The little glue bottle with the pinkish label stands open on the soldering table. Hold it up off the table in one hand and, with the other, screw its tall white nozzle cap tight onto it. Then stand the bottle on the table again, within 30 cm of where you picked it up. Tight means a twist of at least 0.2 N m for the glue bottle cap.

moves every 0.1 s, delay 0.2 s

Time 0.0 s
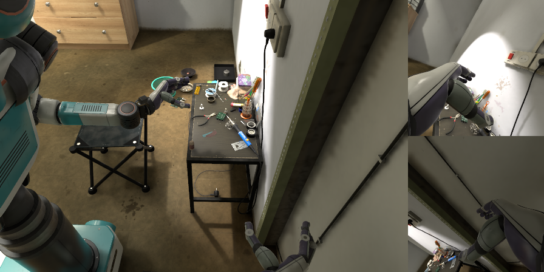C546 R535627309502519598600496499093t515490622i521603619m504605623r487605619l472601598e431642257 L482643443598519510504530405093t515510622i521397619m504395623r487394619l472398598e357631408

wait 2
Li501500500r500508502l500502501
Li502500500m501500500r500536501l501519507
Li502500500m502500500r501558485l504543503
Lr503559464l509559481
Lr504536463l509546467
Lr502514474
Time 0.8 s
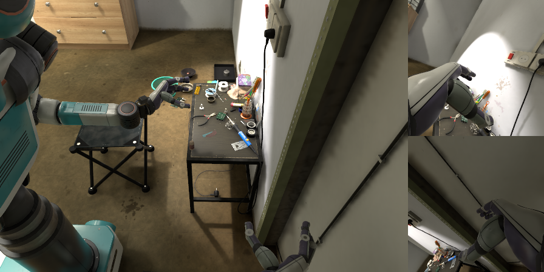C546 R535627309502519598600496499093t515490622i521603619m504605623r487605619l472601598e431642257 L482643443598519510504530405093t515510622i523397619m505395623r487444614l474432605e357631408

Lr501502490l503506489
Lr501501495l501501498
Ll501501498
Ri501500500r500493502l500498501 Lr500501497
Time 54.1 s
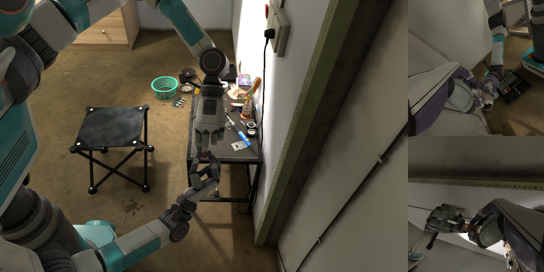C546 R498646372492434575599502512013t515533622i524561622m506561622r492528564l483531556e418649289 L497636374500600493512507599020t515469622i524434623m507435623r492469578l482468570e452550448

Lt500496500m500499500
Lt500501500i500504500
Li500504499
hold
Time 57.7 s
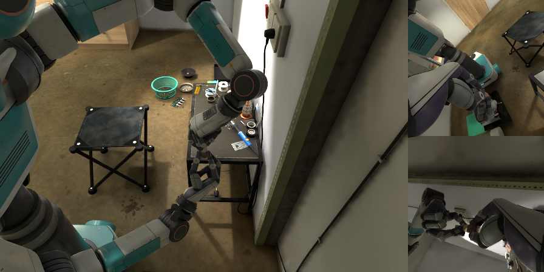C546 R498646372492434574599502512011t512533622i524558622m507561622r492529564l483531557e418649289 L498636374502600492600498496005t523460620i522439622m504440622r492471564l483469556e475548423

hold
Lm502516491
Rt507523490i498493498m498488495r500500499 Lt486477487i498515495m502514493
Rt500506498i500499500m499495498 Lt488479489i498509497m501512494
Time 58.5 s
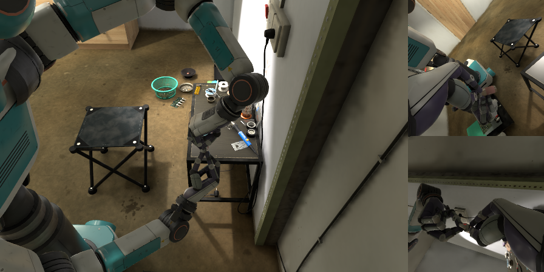C546 R498646372492434575599502513009t515536621i524559622m507561621r492529566l483531557e418649289 L498636374502600492599497489000t508451616i522449620m507442621r492471564l483469556e476547422

Rt500493500i500510500r499502508l500500510 Lt504503504i501497501m500504501l499498511
Ri500504499m500503500l500501508 Li501500500
Ri500499499m500499500 Li500499500m500505500
Ri500497499r500500502 Li500501500m500504500
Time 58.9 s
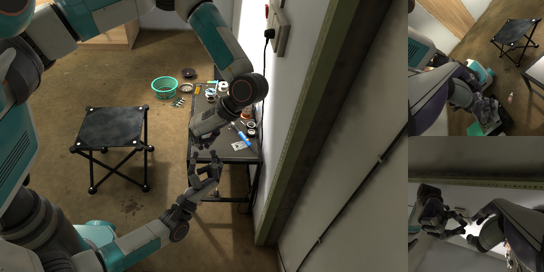C546 R498646372492434575599502513034t515524622i524574624m507573623r491531576l482531567e418649289 L498636374502600492599497489000t515457622i524443622m507445623r491468578l482468570e476547422

Rr500500501l500501502 Li500505499
hold
hold
Rl500500501 Lt501490496i499503499m499506497r500501498l501500499
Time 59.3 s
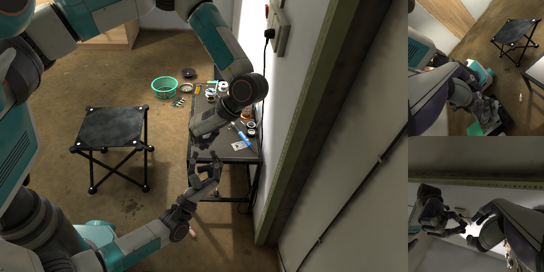C546 R498646372492434575599502513033t515524622i524571623m507571623r491531578l482532570e418649289 L498636374502600492599497489000t515457622i524446621m507447624r491468578l482468570e476547422

Lt500495498i499501500m499504498r500501496l501501496
Lt500495498r500501496
Lr500501496l501501496
Rt500499500i500501500m500501500 Lr500501497
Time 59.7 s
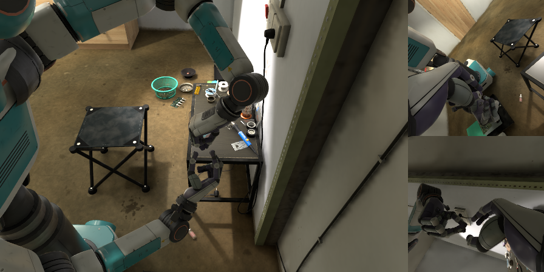C546 R498646372492434575599502513033t515524622i524571623m507571623r491531578l482532570e418649289 L498636374502600492599497489000t515456622i524446621m506448623r491469575l482469566e476547422

R500500495t500498500i500502500m500502500 L501498503500495498500t500499499i500498500m500500499l501500500
R499502487 L503496507499487496500t500511500i501489502m501489500r500500501l500499502
R499501475499502500500 L506494514497475492500t500521501i501483502m500482501r500499503l499498504
R500499464497505500500 L509491521495464487500t500522500i500483501m500481500r500499503
R501495459496507500500e490503483 L510490525493459485500m500487499r500499503e454499551
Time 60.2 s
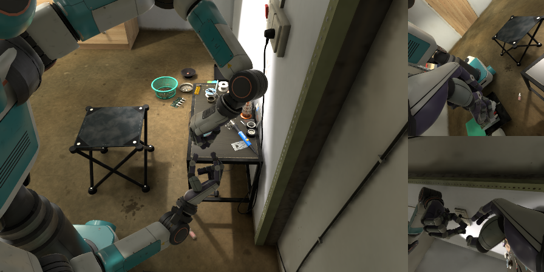C546 R497647368492434575599502512036t515522622i524573623m507573623r491531578l482532570e417650284 L499635377507599492600493503006t515461622i524439623m507441623r491470574l482469566e471546429

R501490458495509500500e477502471 L511490525491459484500m500494499e448505550
R501486459493511501500e474502469 L512490527489460483500t500502500l501500503e443510547
R503484460493513501500 L511490528487462482500i500499500
R503478462493514500500 L510489531484463479500l500500501
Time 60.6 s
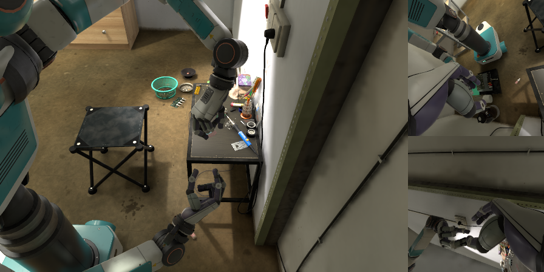C546 R498644350501440580600503500036t515522622i524573623m507573623r491531578l482532570e407650271 L505631388535593494575476561039t515479622i524426623m507425623r491469578l482467569e449547450

R503478464492514500500 L510492532483465477500l500500501
R503477467492515501500 L510494533482467475500
R503477470492515501500 L509496532481469473500
R502482478494511500500 L505499525482475477500
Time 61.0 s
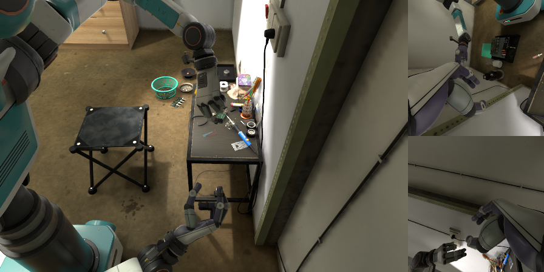C546 R501635334519450585598502479037t515522622i524573623m507573623r491531578l482532570e395649264 L511627401565576501522479595040t515480622i524425623m506425623r491468579l482467570e418562464

R502490488497506500500 L503504513485483484500
R501495494499503500500 L502508507486487488500
R500496496500502500500 L501508508486488489500e484519497
R500497497500502500500 L498512503483487492500e479540492
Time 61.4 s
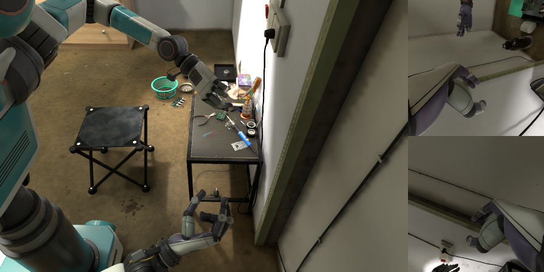C546 R502629326531457585594500466037t515522622i524573623m507573623r491531578l482532570e391648263 L514626410582557509488501599040t515480622i524425623m506425623r491468579l482468571e404574465

L496521492479487496500e476562483
L495526483475488497500e472578469
L492531476473488500500
L488539468470488506500
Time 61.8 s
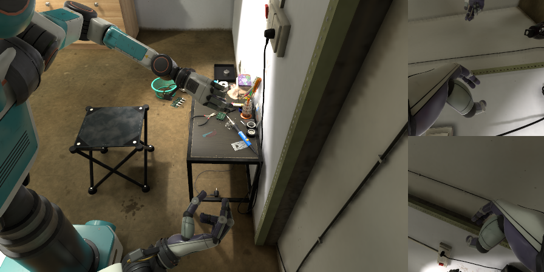C546 R503628325533458584593500463037t515522622i524573623m507573623r491531578l482532570e390648264 L513632411586550512470529591040t515480622i524425623m506425623r491468579l482468571e396591461

L486543464469487510500
L484545464470485513500
L483546468473484515500
L482548471476483516500
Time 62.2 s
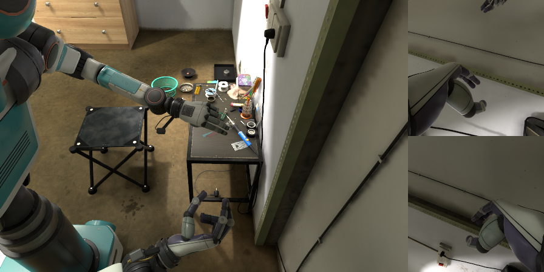C546 R503628324533458584593500463037t515522622i524573623m507573623r491531578l482532570e389649264 L508651395579562503448564557040t515480622i524425623m506425623r491468579l482468571e388620444

L481549473478480517500
L480551476481478519500e494526468
L479552481484477520500e495524465
L479553485487476520500e494525459
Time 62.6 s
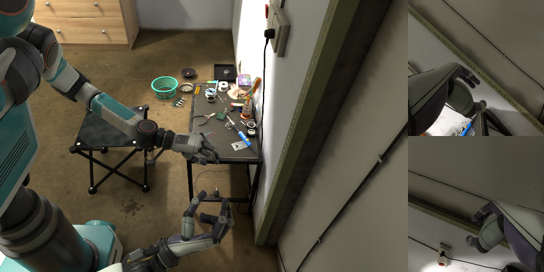C546 R503628325533458584593500464037t515522622i524573623m507573623r491531578l482532570e390649264 L500674382561579497422561514040t515480622i524425623m506425623r491468579l482468571e385632430

L479554488490476520500e495524456
L481555493492476519500e498521456
L482556499495477519500e503517459
L484557505497479518500e509514465
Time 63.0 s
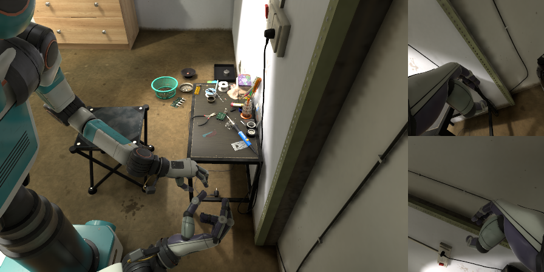C546 R503628325533458584593500464037t515522622i524573623m507573623r491531578l482532570e390649264 L490698376536593498410534472040t515480622i524425623m506425623r491468579l482468571e382642411

L486555510498482516500e513511472
L488552513499486515500e516509479
L491542513499489512500e517507485
L494528509500493508500
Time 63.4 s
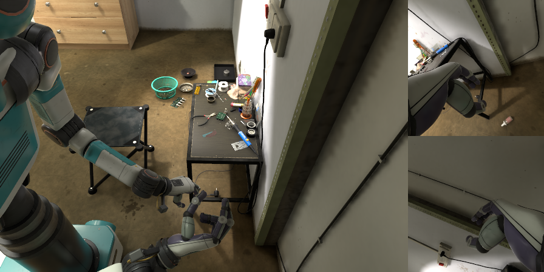C546 R503628325533458584593500463037t515522622i524573623m507573623r491531578l482532570e390649264 L482724379511599500417509445040t515480622i524425623m506425623r491468579l482468571e388648398

L497514505500497504500
L499505502500499502500
hold
hold
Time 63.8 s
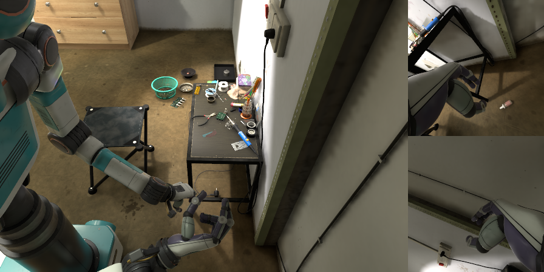C546 R503628325533458584593500463037t515522622i524573623m507573623r491531578l482532570e390649264 L479735382500600500422500438040t515480622i524425623m506425623r491468579l482468571e391649395

hold
R500504500e502503497 L499504500e496504493
R500511500e503508493 L498511500e493511486
R500517500e504515491 L498517500e492517483
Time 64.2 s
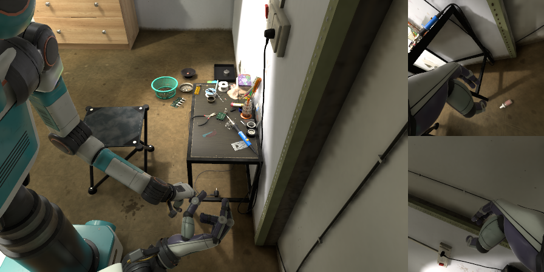C546 R503629325533458584593500463037t515522622i524573623m507573623r491531578l482532570e390649264 L479736382500600500422500438040t515480622i524425623m506425623r491468579l482468571e391649394

R500522500e504518491 L499521500500500500500e494521482
R500527500500500501500e504519492 L499526500e497521481
R500526500e503518493 L499526500e499520484
R500520500e503518495 L499520500e498519489
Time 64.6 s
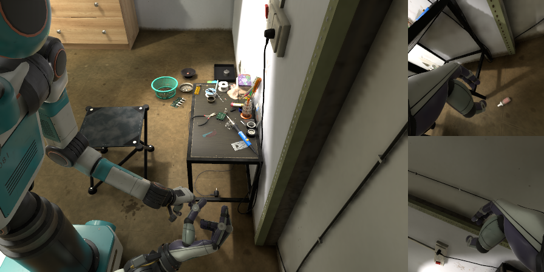C546 R503639325534458584593501463037t515522622i524573623m507573623r491531578l482532570e392656260 L478746382499600500422499438040t515480622i524425623m506425623r491468579l482468571e389658386

R500517500e503518495 L500518500e498519490
R500518500e503518495 L500519500500500500500e499519489
R500520500e503518495 L500519500e499519489
R499519500e502518495 L500518500e499518490
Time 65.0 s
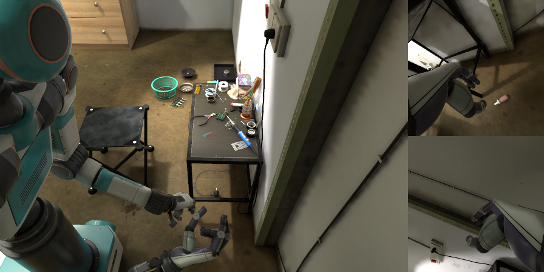C546 R503649325534458584593501463037t515522622i524573623m507573623r491531578l482532570e393664258 L478755382499600500422499438040t515480622i524425623m506425623r491468579l482468571e388666381

R499518500e502518495 L500518500e499518490
R500519500e503518495 L501520500e500518488
R500519500e504518495 L501519500e500518487
R500518500e504518494 L501518500e500518485
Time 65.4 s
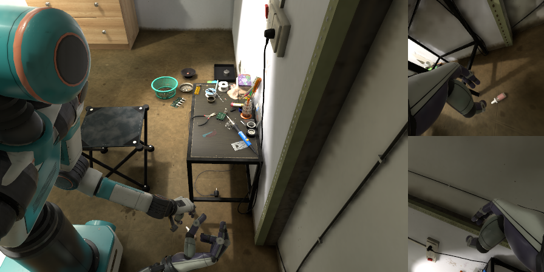C546 R503657325534458584593501463037t515522622i524573623m507573623r491531578l482532570e394672256 L478764382499600500422499438040t515480622i524425623m506425623r491468579l482468571e388674377

R500515500500500499500e504518494 L502516500e500517484
R500510500e504517494 L502511500e499515484
Re504509494 L502504500500500499500e499508485
L501500500e500501490
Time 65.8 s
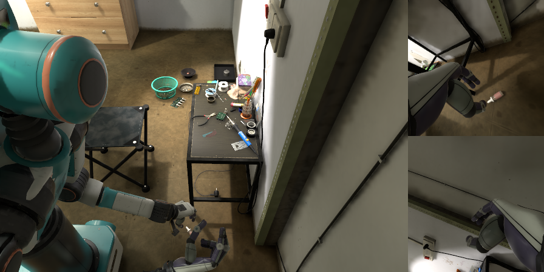C546 R503664325534458584593501463037t515522622i524573623m507573623r491531578l482532570e396680253 L479771382499600500422499438040t515480622i524425623m506425623r491468579l482468571e388682370

R499499500 Le501499496
hold
hold
L500505501t500499500i500501500m500501500e502501504
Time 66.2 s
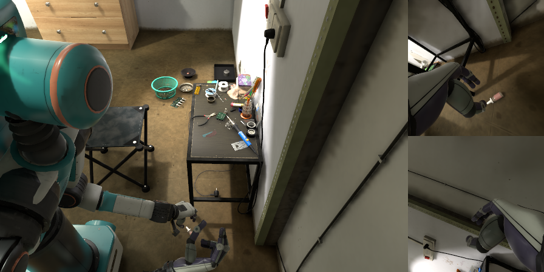C546 R503664325533458584593501463037t515522622i524573623m507573623r491531578l482532570e396681252 L479771382500600500422500438040t515480622i524425623m506425623r491468579l482468571e388682367

L500512502499500499500t500497500e505503510
L501521504498500498500t501491498i500504499m500504499r500501497l501501498e509505518
L501527505498500498500t500498500i500501500m500501500r500500499l501500500e514506524
L501530505497499498500t500502500l500500501e518507524
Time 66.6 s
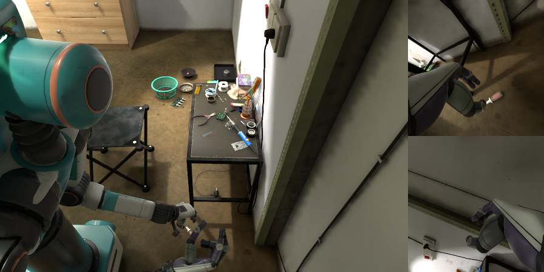C546 R503664325533458584593501463037t515522622i524573623m507573623r491531578l482532570e396681252 L480776383501600498422500438035t515476622i524427623m506427623r491469578l482468570e390683372

L501530504497499498500e520506521
L501530504498500498500e523506518
R500499500500500499500 L501530504499500498500e526505515
L501529503499500499500e529505510
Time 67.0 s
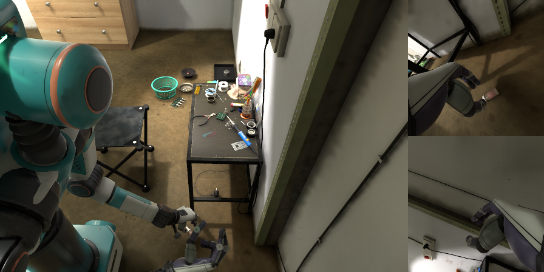C546 R503664325533458584593501463037t515522622i524573623m507573623r491531578l482532570e396681252 L481789385505600495422500437036t515478622i524427623m506427623r491468578l482468571e399686381

L501526502e529503505
L500519501499500500500e522502501
L499511500e514501499
L499505499
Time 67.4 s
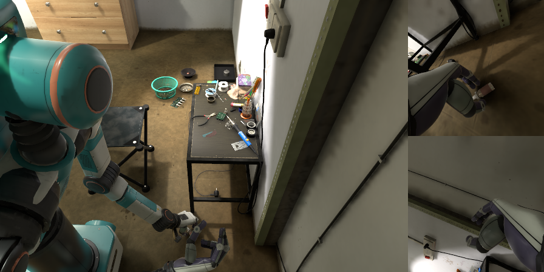C546 R503664325533458584593500463037t515522622i524573623m507573623r491531578l482532570e397681252 L481801386506600494422501437036t515478622i524427623m506427623r491468578l482468571e411687384

L498504499
Lt500494500i500503500m500501501r500501498l501500499
Lt501489498i499506499m500503499r500501496l501501497
Lt501485497i499507499m500506499l502501496
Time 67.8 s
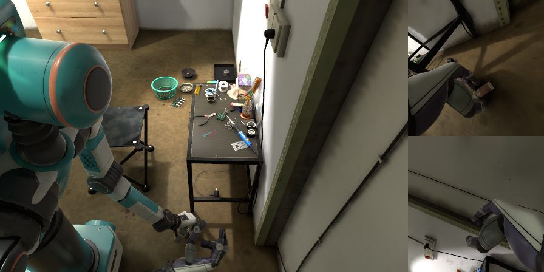C546 R503664325533458584593500463037t515522622i524573623m507573623r491531578l482532570e397681252 L481801386506600494422501437036t515479621i524427623m506428622r491469578l482468570e412687384

L498501498499501500500t501485497i499505499r500501496l502501496
L499498497499502500500t501486497r500501496l502500496
L499497496t501494499i500503500m500508499r500501496l501501496
Lt500495499i500505499m500505499r500501496l501501496
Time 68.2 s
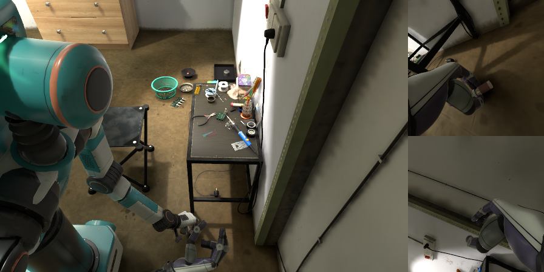C546 R503664325533458584593500463037t515522622i524573623m507573623r491531578l482532570e397681252 L481801385505600493421500438017t516465619i523434622m506432621r492470574l483469565e411687384

Lt500497500i500504500m500503500r500501496l501500496
Lr500501496
Lt500496499r500501496l500500498
Lt500494499i500504500m500503500r500501496l500500498
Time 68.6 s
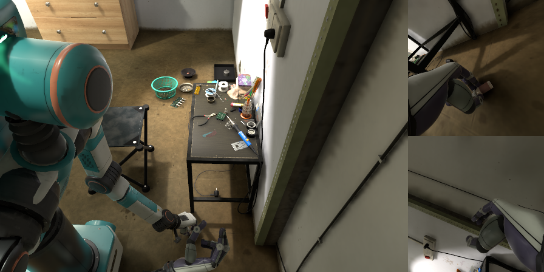C546 R503664325533458584593500463037t515522622i524573623m507573623r491531578l482532570e397681252 L481800385505600493421500439016t516466620i523435622m506435621r492471570l484470560e410687384

Lr500500496
Lt500493498i500505499m500504499l500499499
Lt501492498i500505499m500505499r500500497
Lr500500497
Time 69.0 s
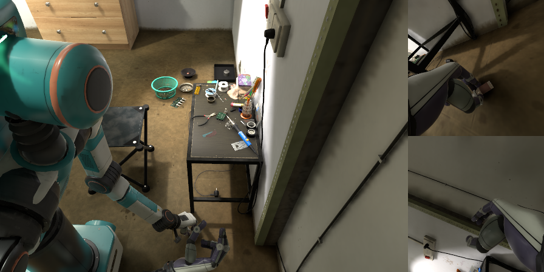C546 R503664325533458584593500463037t515522622i524573623m507573623r491531578l482532570e397681252 L481800385505600493421500439015t516466621i523436623m507435622r492472566l483470557e410687384

Lt501492497i499505499
Lt501491497
L500498500
L501489498501500500500
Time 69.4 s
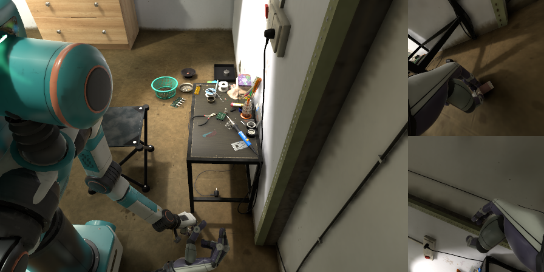C546 R503664325533458584593500463037t515522622i524573623m507573623r491531578l482532570e397681252 L481800385505600493421500439014t516466621i524436623m507436623r492472564l483469557e410687384

L503477496502501499500e480497508
L505459493503502498500e473494522
L506445489503503498500e469492524
L507440487503505497500t501489496i499507499m499505499e471491518
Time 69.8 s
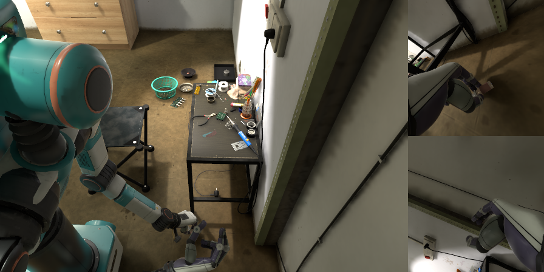C546 R503664325533458584593500463037t515522622i524573623m507573623r491531578l482532570e397681252 L482790384507600496420503440014t516466621i523436623m507436623r492472564l483469556e402686389

L509440488504507495500t501487495m499506498e476491516
L511439489504510492500i499508498e479490519
L512439489503512490500t501486495i499509498m500507498e482489522
L513440491503515487500e486488525
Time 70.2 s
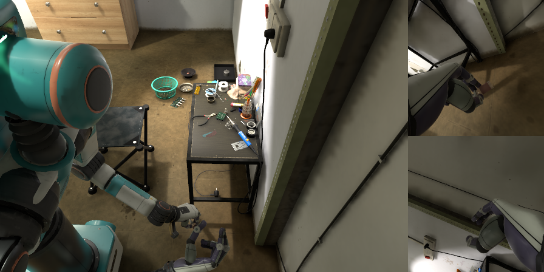C546 R503664325533458584593500463037t515522622i524573623m507573623r491531578l482532570e397681252 L486763378514599500415512449014t516465621i523437623m506437623r492472564l483469556e391682397

L514441492504517485500e489487528
L516440494505518484500e494487531
L517440496507520483500e498486533
L517441497509521482500e502484535
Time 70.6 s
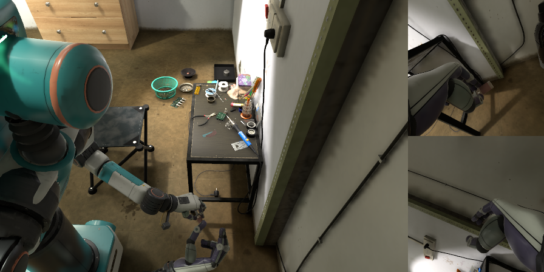C546 R503664325533458584593500463037t515522622i524573623m507573623r491531578l482532570e397681252 L493736375534594500410533472013t516465621i523437623m506437623r492472564l483469556e386676409

L517441499510522481500e507482537
L517441502512522481500e510480539
L517441506515521482500e514477541
L517441509517521482500e518473542
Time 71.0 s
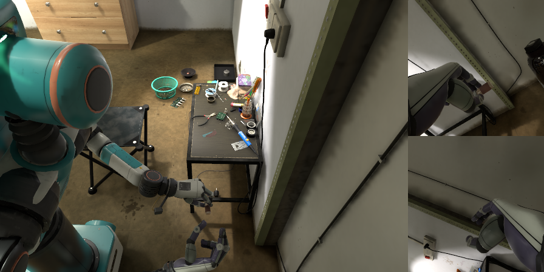C546 R503664325533458584593500463037t515522622i524573623m507573623r491531578l482532570e397681252 L501710374558581499419558508013t516465621i523437623m506437623r492472564l483469556e389668425

R500500502500499500500 L516442512518521482500e519467543
R503501511501496500500 L514443516519519483500e518461542
R507501524503493500500 L513444520521518484500
R512501542506488500500 L512446524522518483500
